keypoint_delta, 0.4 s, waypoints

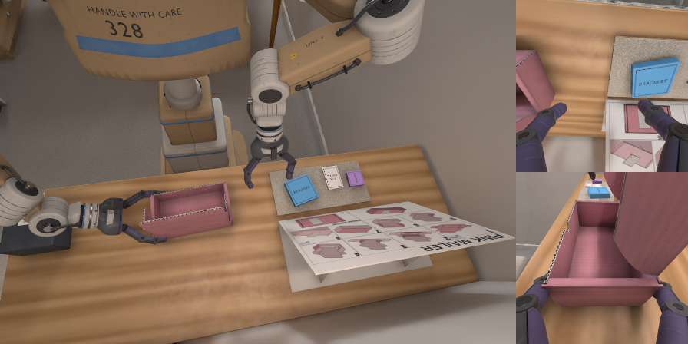R -216 713 158, 84 53 14, 17 -1 -99, 111, tips 0 -64 148, 0 64 148. L 79 647 249, 11 91 -39, 96 0 27, 92, tips 0 55 146, 0 -54 147. Base. Camera 754, 7 92 38, 100 -7 0

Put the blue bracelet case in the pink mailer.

R500502501502500486497502514t500520503i500466502 L589529513513500522515500489t500500500i500500500 B500500500
